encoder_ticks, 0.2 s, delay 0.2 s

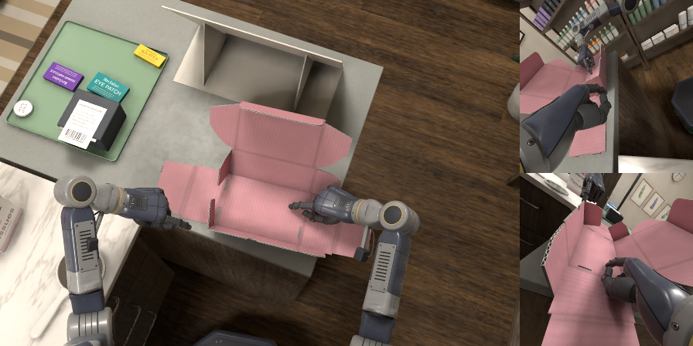R joints 25 35 -23 63 65 -86 -73, 536 -136 876, 0 28 -96, 31 91 26, 0, tips 33 78 94, 29 110 121, 6 40 64, -10 37 58, -22 37 54. L joints 39 28 -21 88 60 -110 -76, 439 219 927, 3 -16 -99, -17 97 -16, 0, tips 32 -78 94, 29 -110 121, 5 -40 64, -10 -38 59, -22 -38 55. Torso joints 629. Base. Camera 190 -58 2096, 33 6 -94, 19 -98 0
2334,2447,1786,2766,2787,1065,1213,0,33,78,94,29,110,121,6,40,64,-10,37,58,-22,37,54,2493,2361,1810,3052,2733,794,1180,0,32,-78,94,29,-110,121,5,-40,64,-10,-38,59,-22,-38,55,629,0,0,2048

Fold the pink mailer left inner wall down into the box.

2330,2446,1772,2761,2755,1069,1216,0,33,78,94,26,80,127,6,40,64,-10,37,58,-22,37,54,2388,2542,1776,2792,2688,886,1134,0,32,-77,95,29,-111,121,5,-40,65,-10,-38,59,-22,-37,55,628,0,0,2048
